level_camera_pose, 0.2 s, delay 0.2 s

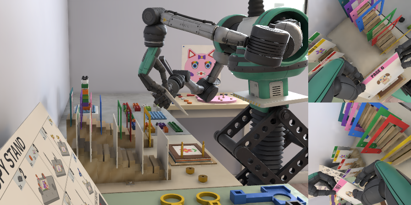R 38 185 1258, 8 -10 -99, -75 65 -13, 14, tips 15 33 124, 21 61 126, 4 61 125, -13 61 122, -28 64 109. L 31 150 1128, 59 80 15, 80 -59 0, 0, tips 15 -40 124, 21 -54 126, 4 -52 125, -12 -50 121, -27 -50 110. Base. Camera 391, 0 17 98, 100 -1 0
R510546565508490401425565487014t500500500i500500500m500500500r500500500l500500500 L508538532559580515580441500000t500500500i500500500m500500500r500500500l500500500 B500500500

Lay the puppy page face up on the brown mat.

R510546562508490401425565487000t500509500i500490500m500491500r500491500l500491500 L508537532559580515581441500000t500485494i500511495m501503499r500499500l499499500
